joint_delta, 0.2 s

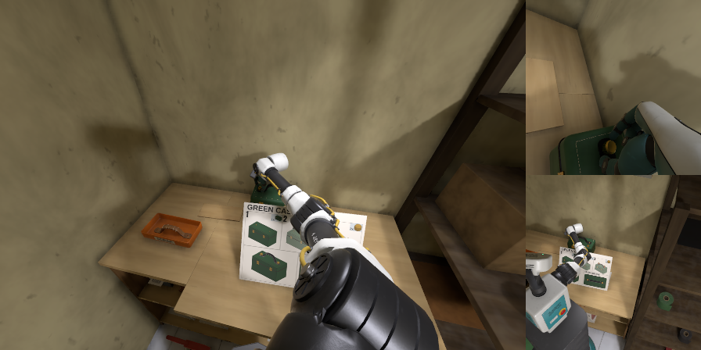R joints 26 49 56 46 -54 -6, 476 -662 945, 0 -1 -100, 94 -34 0, 14, tips 15 26 125, 15 67 125, 6 43 74, -10 40 65, -21 38 59. Torso joints 451. Base. Head -54 37. Camera 42 -78 1568, 46 -65 -60, -81 -58 0

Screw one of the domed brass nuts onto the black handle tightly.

R501501497507502496499t500500500i499500500m500500500r500500501l500500500 B500500500
